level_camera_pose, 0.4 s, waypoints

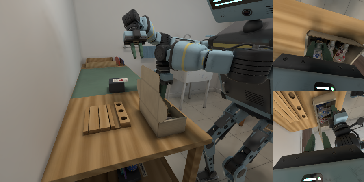R 9 85 661, 17 82 -55, 96 0 30, 24. L 127 276 623, 0 100 1, 29 1 -96, 25. Base. Camera 375, 0 38 93, 100 0 0
R502521415517582445596500530024 L532569406500600501529501404025 B500500500

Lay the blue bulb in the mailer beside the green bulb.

L531580405499600501529501404022
